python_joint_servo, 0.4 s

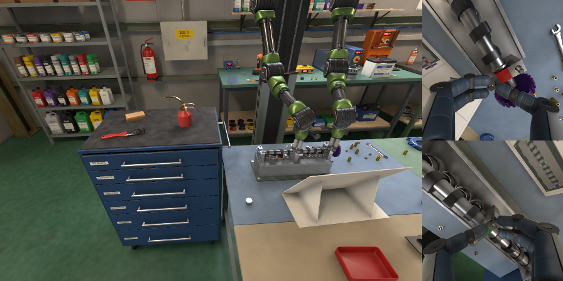R joints -11 24 53 29 -104 49, 531 -81 156, 0 0 -100, 79 -61 0, 13, tips 0 -16 129, 12 15 131, -12 15 130. L joints -17 28 47 -14 -112 -21, 534 107 156, 0 0 -100, -79 62 -1, 8, tips 0 13 129, 12 -11 131, -12 -12 131. Torso joints 841. Base. Camera 1365 -581 802, -83 4 -56, 6 100 -2
right.servo_j([-0.192, 0.419, 0.925, 0.514, -1.811, 0.849])
right.gripper.move(0.013)
right.move_thumb(0.000, -0.016, 0.129)
right.move_index(0.012, 0.015, 0.131)
right.move_middle(-0.012, 0.015, 0.130)
left.servo_j([-0.302, 0.485, 0.818, -0.246, -1.948, -0.375])
left.gripper.move(0.008)
left.move_thumb(0.000, 0.013, 0.129)
left.move_index(0.012, -0.011, 0.131)
left.move_middle(-0.012, -0.012, 0.131)
torso.move(0.841)
base.move(0.000, 0.000, 0.000)

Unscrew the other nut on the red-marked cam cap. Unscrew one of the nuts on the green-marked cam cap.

right.servo_j([-0.163, 0.201, 1.244, 0.692, -1.262, 1.744])
right.gripper.move(0.017)
right.move_thumb(0.000, -0.018, 0.129)
right.move_index(0.012, 0.017, 0.130)
right.move_middle(-0.012, 0.016, 0.130)
left.servo_j([-0.390, 0.297, 1.110, -0.675, -1.585, -1.290])
left.gripper.move(0.016)
left.move_thumb(0.000, 0.017, 0.129)
left.move_index(0.012, -0.016, 0.131)
left.move_middle(-0.012, -0.016, 0.131)
base.move(0.000, 0.000, 0.001)
